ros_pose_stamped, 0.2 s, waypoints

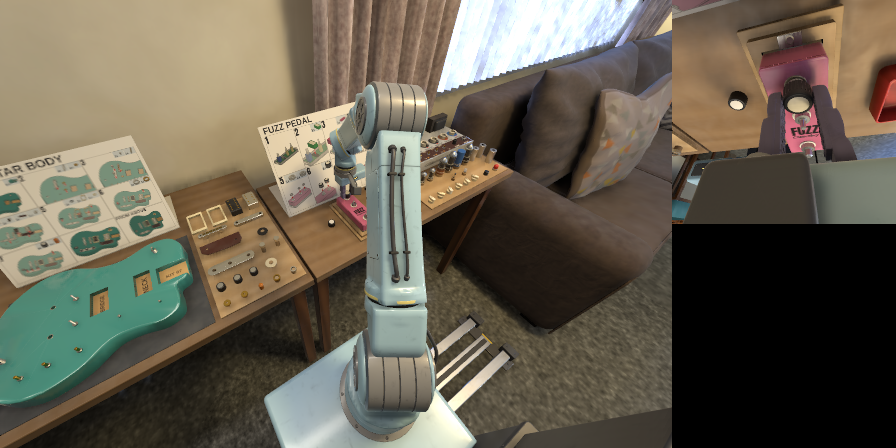R 561 -243 874, 0 0 -100, 1 -100 0, 24. Camera 6 143 1449, 58 -37 -73, -54 -84 0
pose: {position: {x: 0.5606, y: -0.2434, z: 0.8738}, orientation: {x: -1.000, y: -0.003, z: 0.001, w: 0.001}}
gripper: {position: 0.0236}

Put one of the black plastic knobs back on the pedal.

pose: {position: {x: 0.5606, y: -0.2435, z: 0.8621}, orientation: {x: -1.000, y: -0.004, z: 0.004, w: 0.005}}
gripper: {position: 0.0155}
